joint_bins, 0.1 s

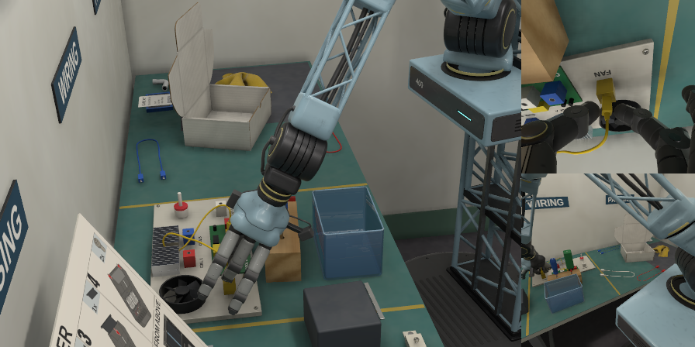R joints -40 46 -11 99 -39 23 5, 767 321 71, 44 -17 -88, 44 89 5, 17, tips 0 -23 175, 30 98 175, 0 18 177, -30 98 175. Torso joints 508. Base. Camera 1009 1406 893, -24 -84 -49, -95 30 -5

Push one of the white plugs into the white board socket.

128 126 129 128 129 131 128 34 128 128 128 128 133 124 128 128 128 128 133 124 128 128 128 128
